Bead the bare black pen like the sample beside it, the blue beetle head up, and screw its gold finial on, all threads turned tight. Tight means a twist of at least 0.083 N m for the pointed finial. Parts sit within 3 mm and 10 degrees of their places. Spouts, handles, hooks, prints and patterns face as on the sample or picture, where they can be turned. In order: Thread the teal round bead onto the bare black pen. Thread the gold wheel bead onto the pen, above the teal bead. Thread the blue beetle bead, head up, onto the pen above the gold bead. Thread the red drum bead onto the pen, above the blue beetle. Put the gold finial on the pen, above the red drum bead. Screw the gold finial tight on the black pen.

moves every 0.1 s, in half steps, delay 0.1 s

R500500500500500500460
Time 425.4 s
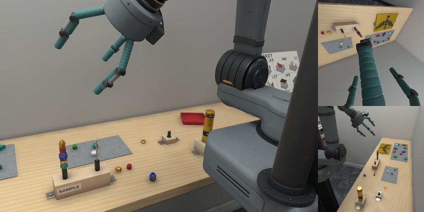C523 R462543400436573525464500407128e554475417

R498506504494506500460
R498514513487512501460
R495526524479524501460
R493538534467536500460
R491544538462542500460
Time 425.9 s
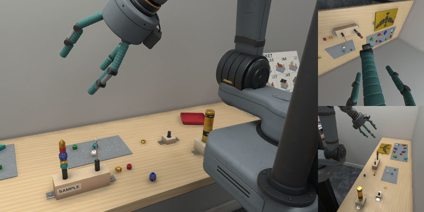C523 R461547404440576524452489413100e554475417

R491546541462546500460
R491548541462548500460
R491548541462548500460
R491548541465550500462
R491548541466552499500
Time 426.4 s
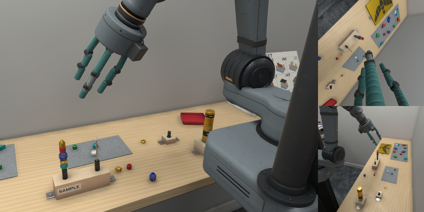C523 R459560415450584519420463452055e549476417

R491548541468552497500
R491548541468552497500
R493548542470552497500
R491548541472552496500
R491548541472554496500
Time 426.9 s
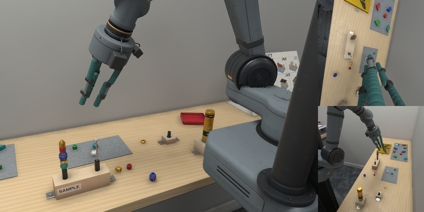C523 R457574427461591515409459509031e539479419

R490548542475556496500
R491548541476556495500
R491548541476556495500
R491546541478556493500
R491546541480558494500
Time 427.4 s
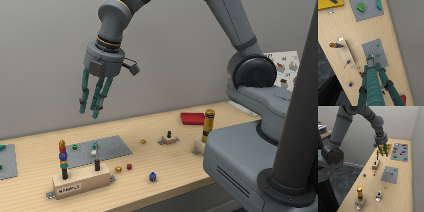C523 R454587438473596510428473563031e526485425

R491548541482558492500
R491548541482558492500
R490548542485558492500
R491548541488558492500
R491548541489560491500
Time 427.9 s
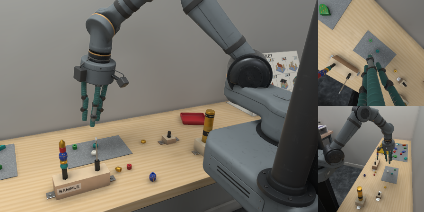C523 R452601450485599505472491596031e512494432

R491550538491560490500
R493552537491558490500
R493552534493556490500
R495542524495546491500
R497532511497534494500
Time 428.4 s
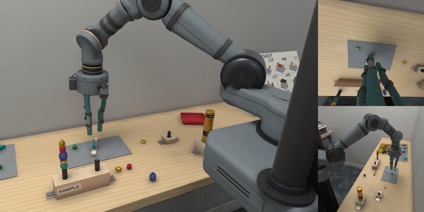C523 R450615459498600501526500596031e500508440

R500518506500520497500
R499508501500508500500
R499502501500502500500
hold
hold
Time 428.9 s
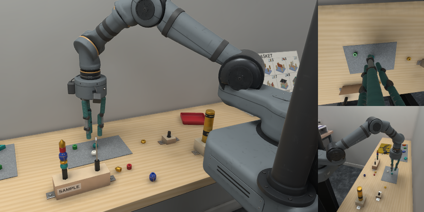C523 R450618460500600500539500592031e496513441

R500500500
R503506500
R506514503
R508524503
R508532503
R504536502
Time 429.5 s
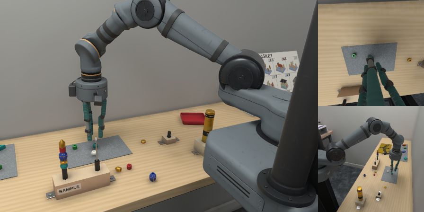C523 R451621461500600500539500592031e496514442

R501536501
R500528500
R500518500500500500483
R500510500
R500506500
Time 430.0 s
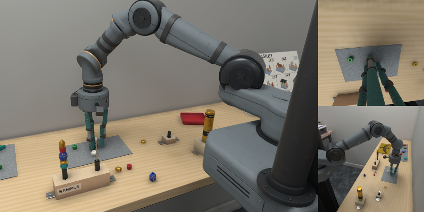C523 R452629461500600500539500592030e494519443

hold
hold
hold
R501484499
R502466496
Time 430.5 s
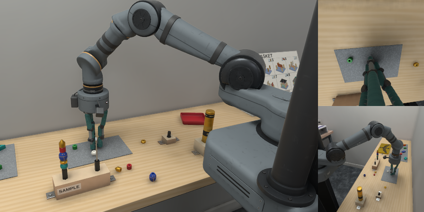C523 R452630461500600500539500592018e494519443

R503444486
R508428473
R513424455
R517428441
R518432434
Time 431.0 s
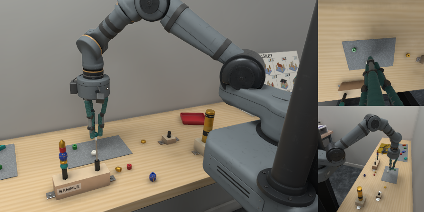C523 R453615455499600500539500592018e499507438

R518434431
R518434431
R520436430
R520442427
R520446424
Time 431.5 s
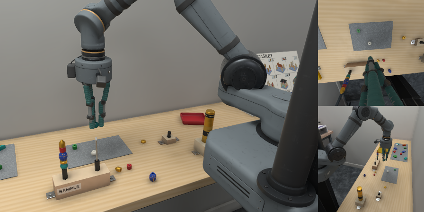C523 R458596437499600500539500592018e509493427

R520454422
R520464427
R515476443
R510488464
R505496482
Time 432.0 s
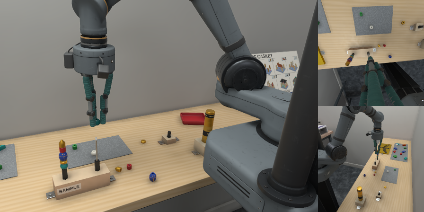C523 R463584418500600500539500592018e516485416

R502498493
hold
hold
hold
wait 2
R497514500
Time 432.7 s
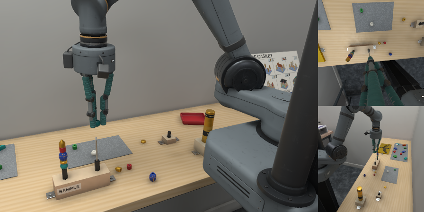C523 R463584415500600500539500592018e517484415

R496530498
R496536498e487516504
R497532500
R500522500
R500512500
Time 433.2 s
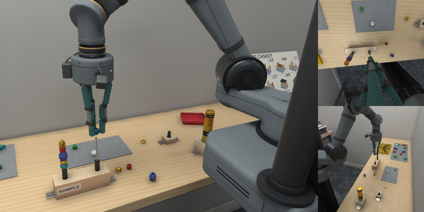C523 R463591415500600500539500592018e514487416

R500510500
R500510500
R500516500
R500522500
R500536500
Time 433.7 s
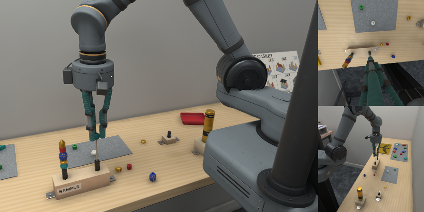C523 R463594415500600500539500592018e512488416

R500550500
R500556500
R499554501
R500542500
R500528500
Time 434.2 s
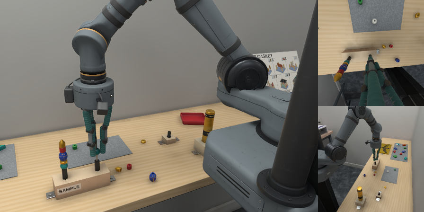C523 R463607415500600500539500592018e506494416

R500512500
hold
hold
R500500500
R500500500500500500511
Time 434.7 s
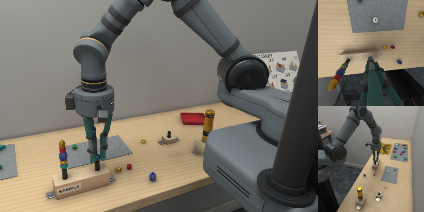C523 R463611415500600500539500592018e505495416

hold
hold
hold
R500498500
R500484500
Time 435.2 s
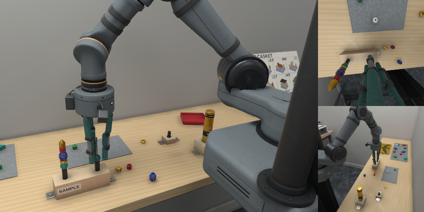C523 R463611415500600500539500592029e505495416

R500464500
R500438500
R500418500
R501406501
R505410506
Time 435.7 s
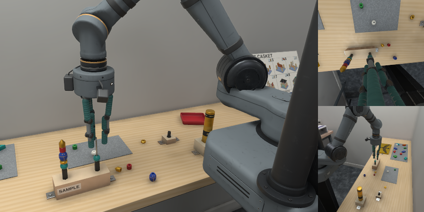C523 R463596415499600500539501592029e511490416

R517442530
R529480561
R538514579
R541536582
R541546579500498500500
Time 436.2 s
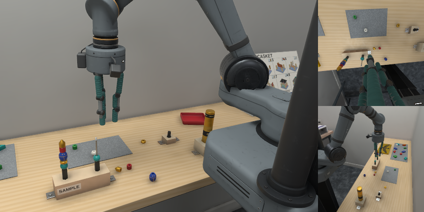C523 R470588428500600500539500592029e520485421

R539546578
R539546578
R539544581
R539544581
R539546581
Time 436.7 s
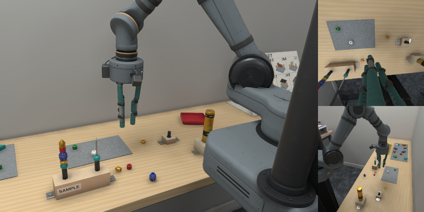C523 R481600450500600499538501593029e523488434

R539546578
R538546577
R535550574
R531552566503498500500
R521544543
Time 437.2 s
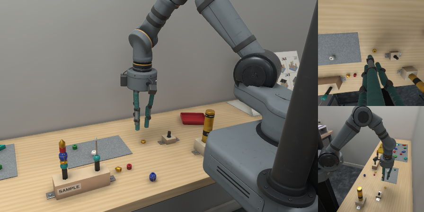C523 R491614471500600499538501593029e524495449

R510532523
R502518509
R501506501
hold
R500500500
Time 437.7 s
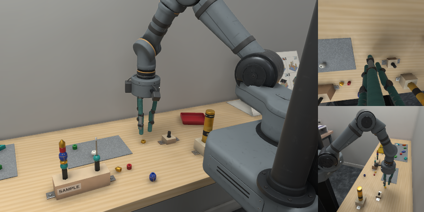C523 R494620475500600500537500593029e524499455

hold
hold
R500506500
R501514499
R500522497
R500530497
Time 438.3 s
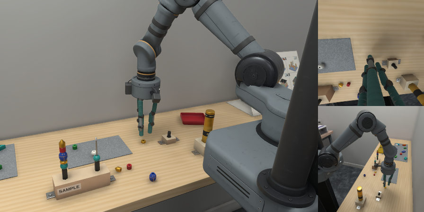C523 R494622475500600500537500593029e523500455

R500534497
R500532497
R500524500
R500516500500500500484
R500510500
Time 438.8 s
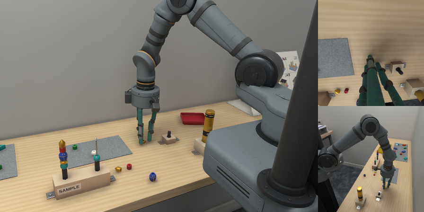C523 R494630475500600500537500593029e519505457

hold
R500502500
hold
hold
R500484500
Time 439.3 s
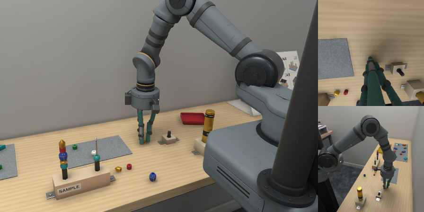C523 R494631475500600500537500593017e519506457

R499464496
R491442481
R482430462
R471432442
R463442428499500499500
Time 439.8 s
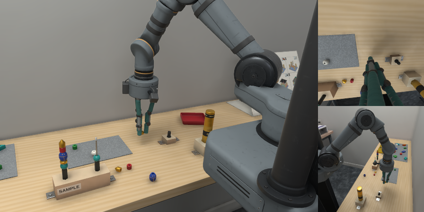C523 R491618469499600500537500593017e522498452

R461448422
R462448421
R462448421
R461448422
R459450423
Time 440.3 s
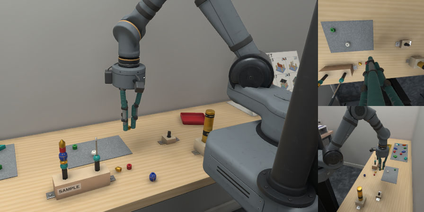C523 R480603448500600500537500593017e522489436

R461450422
R461452419
R459456418
R459462421
R462470426
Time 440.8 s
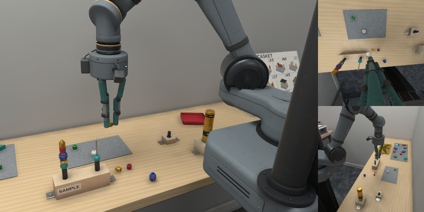C523 R469589426500600500537500593017e520485422

R470480444
R482488462
R491494481
R496498493
hold
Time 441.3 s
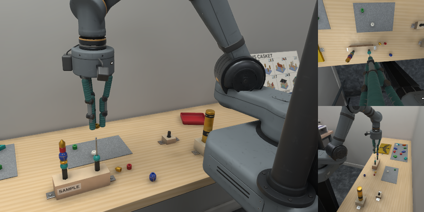C523 R463585415500600500537500593017e516485415

hold
hold
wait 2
R500514500
R500526500
R500530500
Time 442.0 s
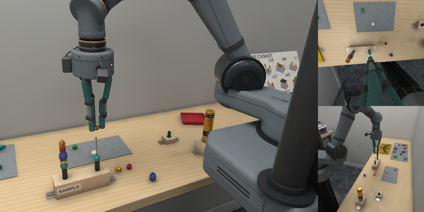C523 R463587415500600500537500593017e515485415

R499528501
R500520500
R500512500
R500510500
R500510500
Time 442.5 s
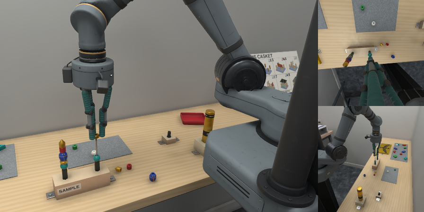C523 R463593415500600500537500593017e513487415

R500512500
R500518500
R500528500
R500536500
R500542500e486522505
